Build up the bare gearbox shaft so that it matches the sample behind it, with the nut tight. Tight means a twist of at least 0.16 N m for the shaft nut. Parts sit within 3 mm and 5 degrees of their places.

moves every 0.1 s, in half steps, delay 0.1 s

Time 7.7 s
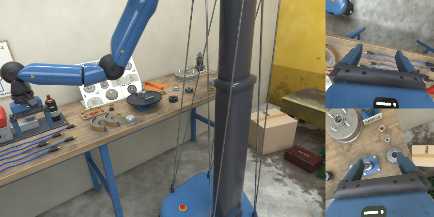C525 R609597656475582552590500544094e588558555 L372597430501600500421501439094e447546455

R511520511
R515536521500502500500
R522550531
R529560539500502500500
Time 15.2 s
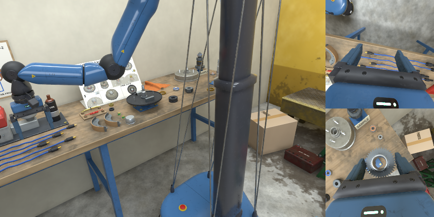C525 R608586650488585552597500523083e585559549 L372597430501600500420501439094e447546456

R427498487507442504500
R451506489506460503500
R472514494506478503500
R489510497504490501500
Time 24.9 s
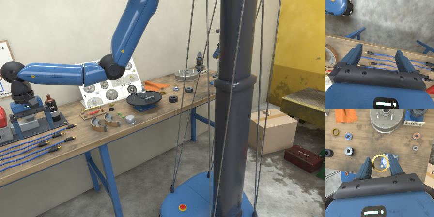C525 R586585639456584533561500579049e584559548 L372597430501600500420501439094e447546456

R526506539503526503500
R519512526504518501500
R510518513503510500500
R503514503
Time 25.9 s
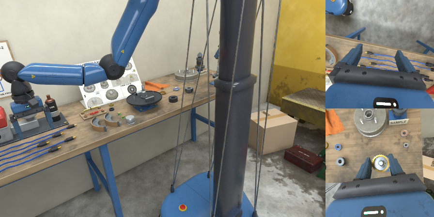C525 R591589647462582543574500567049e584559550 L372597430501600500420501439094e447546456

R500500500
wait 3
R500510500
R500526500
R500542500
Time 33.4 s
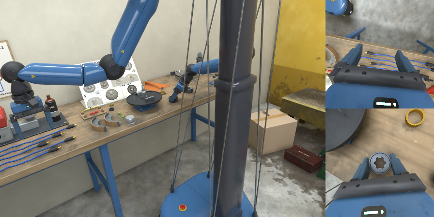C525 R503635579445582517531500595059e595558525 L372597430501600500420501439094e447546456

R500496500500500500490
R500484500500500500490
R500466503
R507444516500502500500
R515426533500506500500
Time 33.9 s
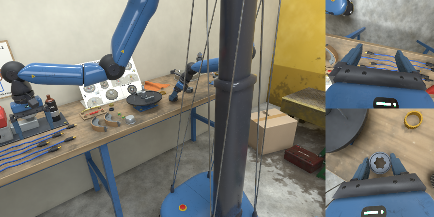C525 R503632580445582517531500595059e596558525 L372597430501600500420501439094e447546456

R526426556500510500500
R534434576500512500500
R538438583500512497500
R541442583500512497500
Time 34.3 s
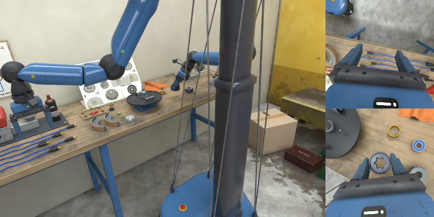C525 R508617591447582520537501593059e594558521 L372597430501600501420501439094e447546455

R544442583500514500500
R548442581500514500500
R557446579501512499500
R565454576501512499500
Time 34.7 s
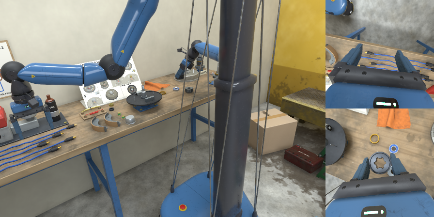C525 R518605609450583525545501589059e586559524 L372597430501600500420501439094e447546456

R574466573501514499500
R581472572500514500500
R587474566500514500500
R591476559501514499500
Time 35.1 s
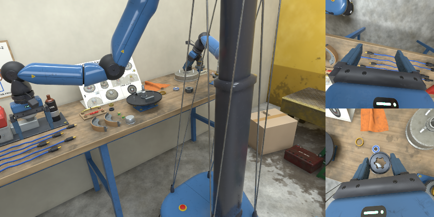C525 R534597624453583529553501585059e581560530 L372597430501600500420501439094e447546455

R594476554501514499500
R595476550500514500500
R598476544500514500500
R600478540503514500500
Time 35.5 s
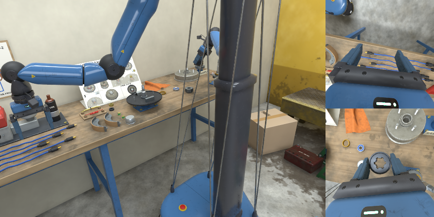C525 R555592636456583534562501579059e579560538 L372597430501600500420501439094e447546455

R601476536503514500500
R604478530501512501500
R600480526501512501500
R592484523500512500500
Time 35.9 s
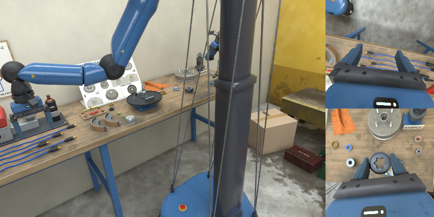C525 R577588644459582539569500572059e581560546 L372597430501600500420501439094e447546455

R563498514500508500500
R534510506
R513510502501502499500
hold
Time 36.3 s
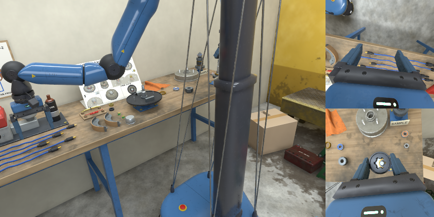C525 R591587647460582542573501568059e585559551 L372597430500600500420501439094e447546455

hold
hold
R500510500
R500524500500502500500
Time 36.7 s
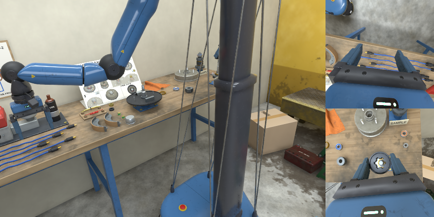C525 R591588647461582542574500568059e585559550 L372597430501600500420501439094e447546455

R500540500
R500548500
R499546499
R500538497
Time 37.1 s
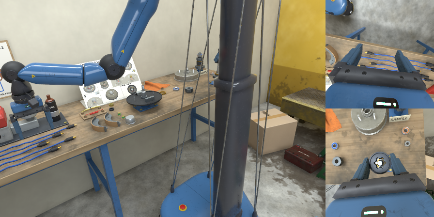C525 R591597647462582542574500567059e584559549 L372597430501600500420501439094e447546456

R501530499
R501526499
R501524499
R500524497
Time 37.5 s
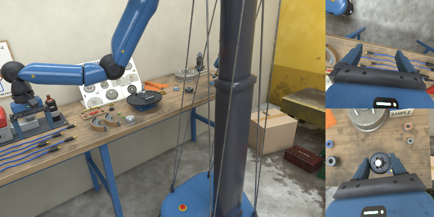C525 R591604647462582542574500567059e584559548 L372597430501600500420501439094e447546456

R500524497
R500524500
R500524500
R500522500
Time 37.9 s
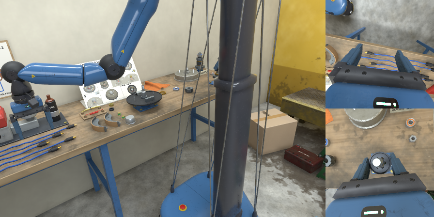C525 R591611647462582542574500567059e584559548 L372597430501600500420501439094e447546456

R500518500
R501514499
hold
R499500499
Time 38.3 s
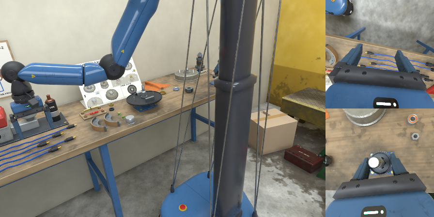C525 R591615647462582543574500567059e584559548 L372597430501600500420501439094e447546456

hold
hold
R500500500500500500517
hold
hold
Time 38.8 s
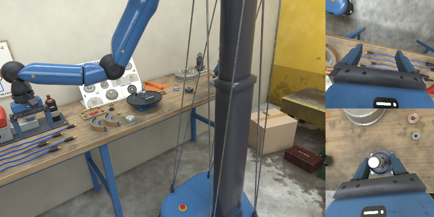C525 R591616647462582542574500567059e584559548 L372597430501600500420501439094e447546456

hold
R501498499
R501484499
R503466497
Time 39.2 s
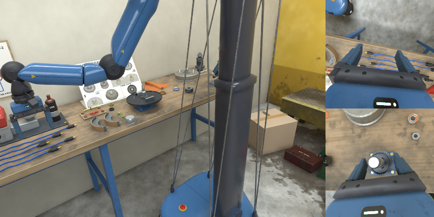C525 R591615647462582542574500567076e584559548 L372597430501600500420501439094e447546456

R504442496
R504422493
R504410493
R500410492499498501491
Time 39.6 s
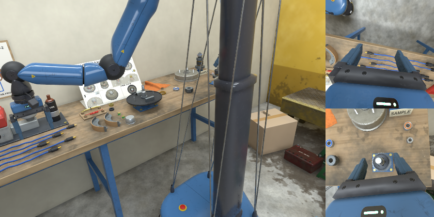C525 R592601646462582543574500567076e584559547 L372597430501600500420501439094e447546456

R469428485499490499500
R437456478497482497500
R411488472497478497500
R400510471497476497500
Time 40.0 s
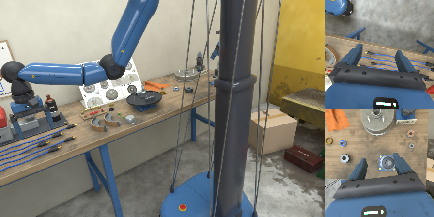C525 R583588642460583538568499573069e583560547 L372597430500600500420501439094e447546456

R397522471497474497500
R399522470497474497500
R399522470497474500500
R400522471499474501500
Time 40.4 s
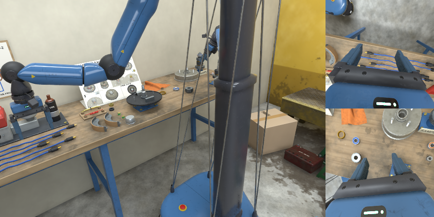C525 R560592636456585528553499585067e580560542 L372597430501600500420501439094e447546456

R399524470500474500500
R399524470500474500500
R399526470499474501500
R400530471497474503500
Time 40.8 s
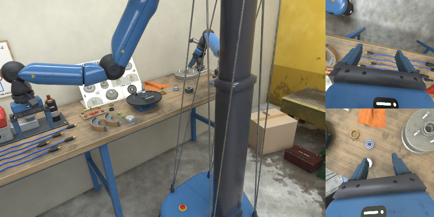C525 R538597629452586518535500594067e579560541 L372597430501600500420501439094e447546456

R400536471499474504500
R403540474501474504500
R406544474501476504500
R407548473499478504500
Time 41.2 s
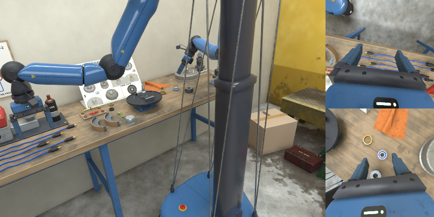C525 R516606623448585508516501599067e577560544 L372597430501600500420501439094e447546456

R410550473500478506500
R411552475501478504500
R416552476500478506500
R423548480501480507500
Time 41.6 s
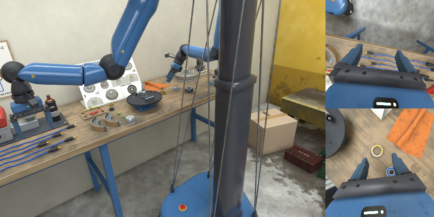C525 R496617617445584499499501600067e571559550 L372597430501600500420501439094e447546456

R442536486501486504500
R463522491500492503500
R483510497
hold
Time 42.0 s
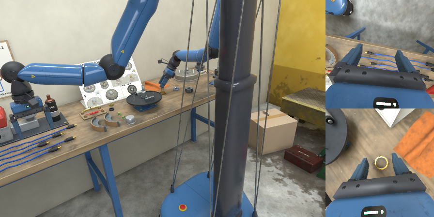C525 R485624615443582493489501599067e565557556 L372597430501600500420501439094e447546456

R500498500501500501500
hold
R500502500
R500512500
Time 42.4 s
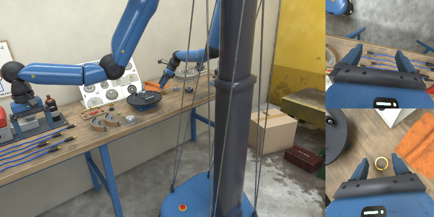C525 R485624615443582494489500599067e565557556 L372597430501600500420501439094e447546456

R500526500
R500538500
R500544500
R500538500
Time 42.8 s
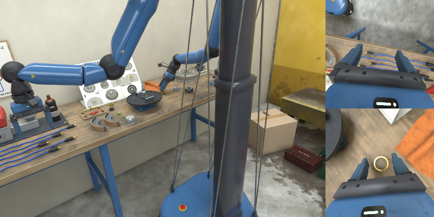C525 R484631615443582494489500599067e564556557 L372597430501600500420501439094e447546456

R500526500
R501512501
hold
R501500499
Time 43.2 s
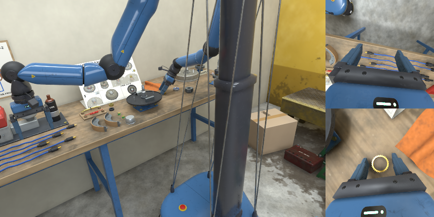C525 R485636615443582494489500599067e562556560 L372597430501600500420501439094e447546456

R501500499500500500460
R500500500500500500460
R500500500500500500460
R500500500500500500460
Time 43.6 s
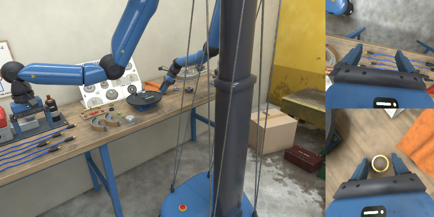C525 R485636615443582494489500599058e562556560 L372597430501600500420501439094e447546456

R500500500500500500460
R500500500500500500490
R500498500500500500490
R500486500500500500490
R503468500
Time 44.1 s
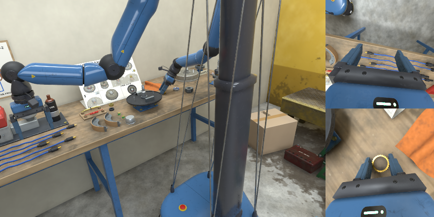C525 R485636615443582494489500599049e562556560 L372597430501600500420501439094e447546456

R515446504500502500500
R531432509499508499500
R555434516499514496500
R575440522499518496500
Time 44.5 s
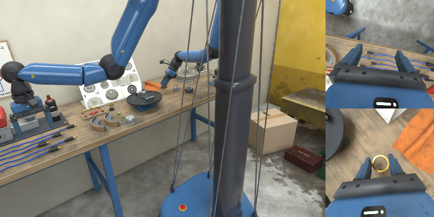C525 R489623616443582496494500600049e566557555 L372597430501600500420501439094e447546456

R584444527499520496500
R586448528499522496500
R586448528500522494500
R586446528501522496500
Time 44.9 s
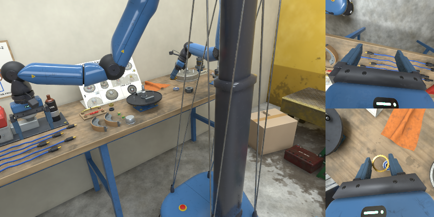C525 R508611622446584504510501600049e574559548 L372597430501600500420501439094e447546455

R586446528500522497500
R586446528500522497500
R587446530500522497500
R587448530499524499500
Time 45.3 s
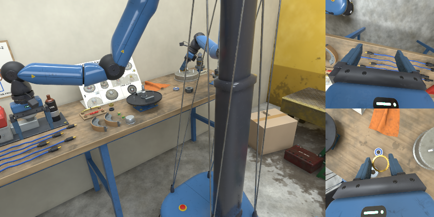C525 R527599627449585514526500597049e577560543 L372597430501600501420501439094e447546455

R590454530500524500500
R594460531501524499500
R597466531501524499500
R597474531501526501500
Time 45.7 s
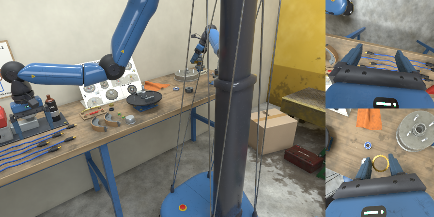C525 R547589634453585523543500590049e579560543 L372597430501600500420501439094e447546456

R600482534501526501500
R601488536501526501500
R603494534503526503500
R601498533503526503500
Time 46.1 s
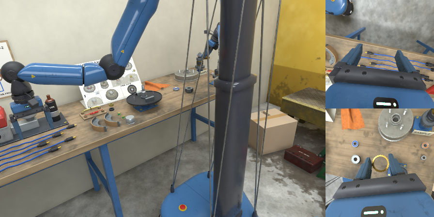C525 R569585641457584532560500580049e581560546 L372597430501600501420501439094e447546455

R597502531503524503500
R587506530503522503500
R559512521503516503500
R531518509503508500500
